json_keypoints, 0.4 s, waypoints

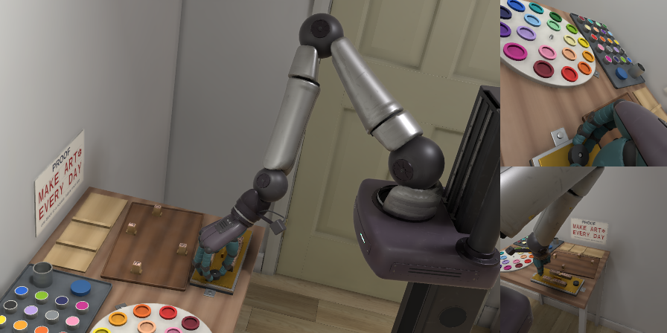R 451 48 34, 0 1 -100, 91 42 0, 18, tips 14 29 124, 24 62 125, 6 62 125, -10 43 56, -22 42 51. Base. Camera 532 1216 1005, -9 -86 -51, -99 2 14
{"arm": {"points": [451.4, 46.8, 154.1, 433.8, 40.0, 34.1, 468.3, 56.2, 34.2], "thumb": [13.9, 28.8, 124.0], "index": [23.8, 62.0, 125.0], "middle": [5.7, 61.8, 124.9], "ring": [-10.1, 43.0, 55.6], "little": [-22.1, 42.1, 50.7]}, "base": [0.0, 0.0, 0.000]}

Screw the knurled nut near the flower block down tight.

{"arm": {"points": [450.2, 48.8, 154.4, 440.4, 55.3, 34.4, 459.5, 42.2, 34.4], "thumb": [16.0, 45.5, 119.0], "index": [22.2, 53.7, 122.2], "middle": [5.7, 55.1, 121.7], "ring": [-10.2, 43.2, 55.3], "little": [-21.7, 42.1, 50.7]}, "base": [0.1, -0.1, 0.000]}
